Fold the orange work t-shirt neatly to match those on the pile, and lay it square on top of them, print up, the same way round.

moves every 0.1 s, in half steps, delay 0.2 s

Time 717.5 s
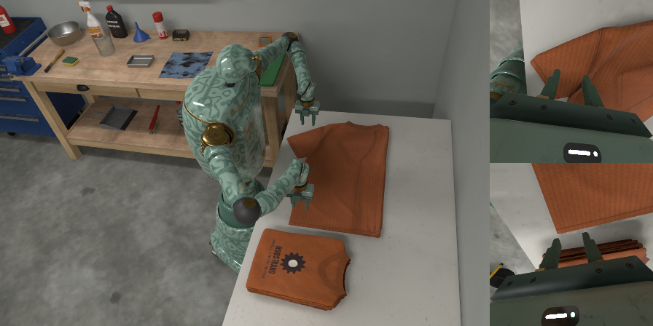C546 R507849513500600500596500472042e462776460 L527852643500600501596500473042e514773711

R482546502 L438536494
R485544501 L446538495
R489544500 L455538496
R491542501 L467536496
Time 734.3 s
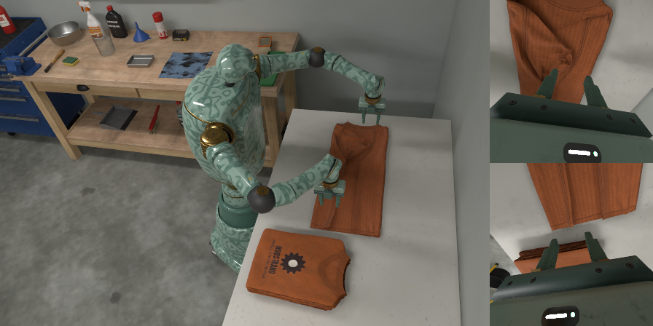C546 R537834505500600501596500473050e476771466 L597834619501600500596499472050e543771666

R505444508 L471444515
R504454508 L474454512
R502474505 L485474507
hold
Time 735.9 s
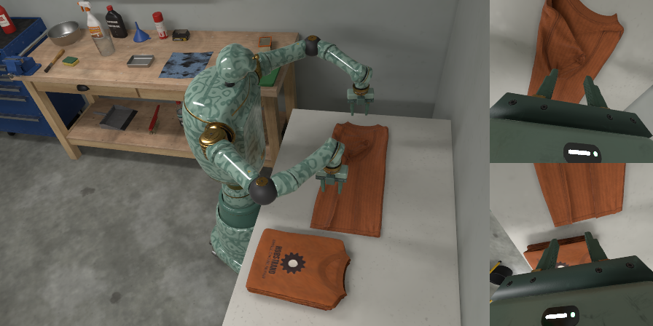C546 R538819508500600501596500473050e478762468 L584826622500600500600500492050e539763678

L474558495500464500500e499514502
L479560494500462500500
L481564493500462500500
L486564493498462499500
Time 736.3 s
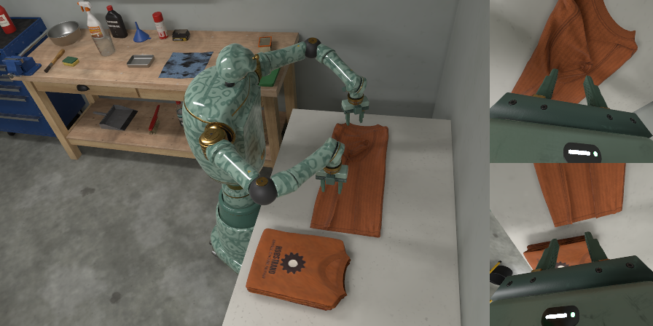C546 R538819508500600501596500473050e478762468 L579838621500600500598500519050e539766679

L488566493498462499500
L489566494500468500500
L494564493500476500500
L496562492
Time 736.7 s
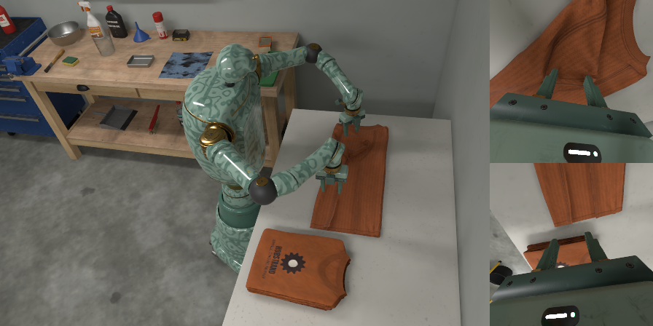C546 R538819508500600501596500473050e478762468 L576852620500600500589500546050e539772677

L500558494500496500500
L502552494
L502544494
L501526496
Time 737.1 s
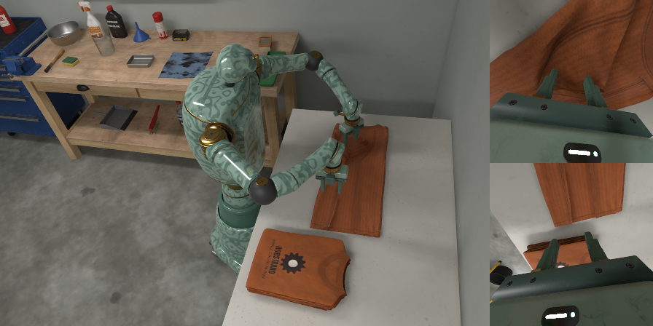C546 R538819508500600501596500473050e478762468 L576866618499600501585500553050e540780673

hold
hold
hold
hold
L505498493
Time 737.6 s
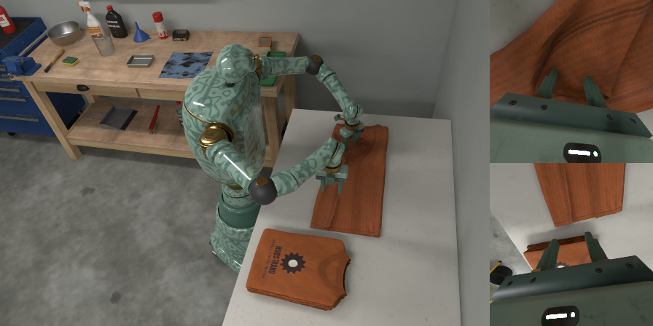C546 R538819508500600501596500473050e478762468 L577871618500600500585500553050e540784671

L508498484
L510500478
L512500479
L514500480
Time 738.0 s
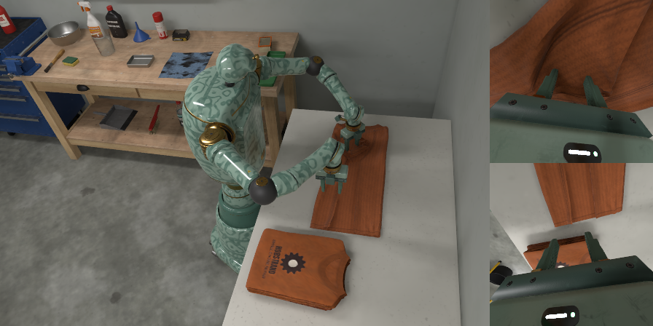C546 R538819508500600501596500473050e478762468 L578870615500600500585500553050e540784669

L513498477
L514498475
L515500476
L516500474
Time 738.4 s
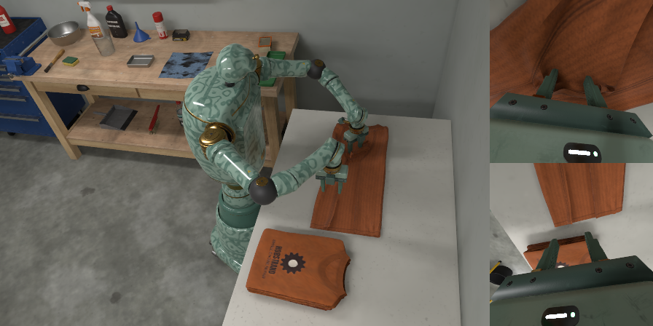C546 R538819508500600501596500473050e478762468 L581870611499600500585500553050e541785664

L514500473
L514500475
L514500475
L515498476
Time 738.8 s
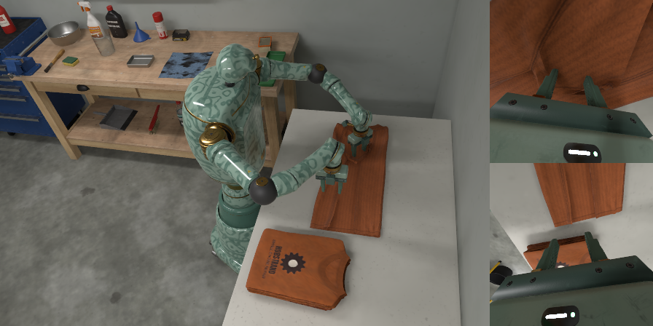C546 R538819508500600501596500473050e478762468 L584871605499600500585500553050e542786656

L515498476
L515500478
L512500479
L511498481
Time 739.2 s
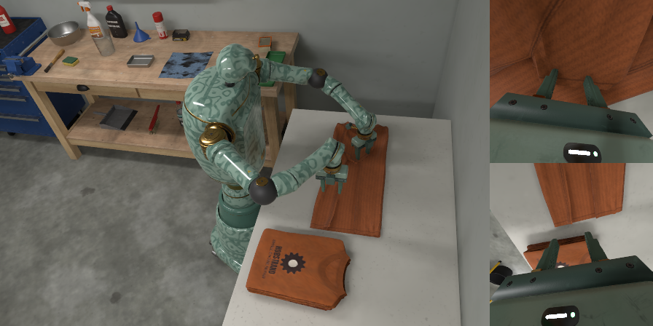C546 R538819508500600501596500473050e478762468 L588871600499600500585500553050e542788649

L511498483
L506500489
hold
hold
